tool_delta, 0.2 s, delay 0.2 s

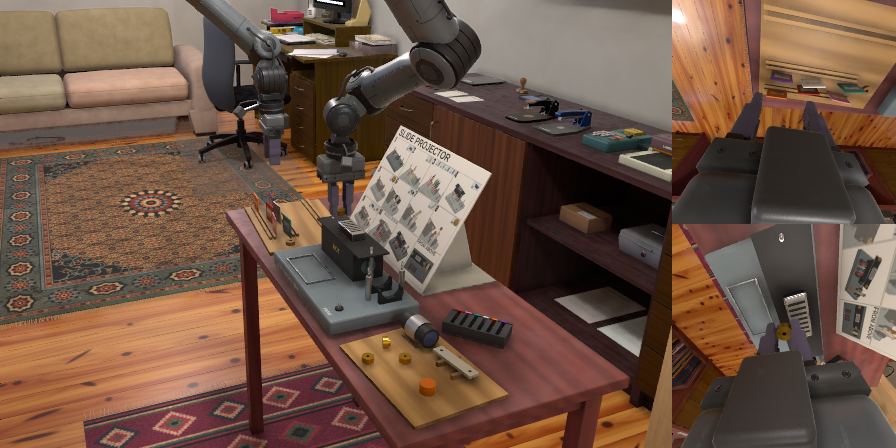R 14 551 1389, 0 100 0, 95 0 31, 21. L -168 547 1760, 0 100 0, 29 0 -96, 59. Base. Camera 718, 0 39 92, 100 -1 0

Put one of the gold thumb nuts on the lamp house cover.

R586513501500500492480 B500500500
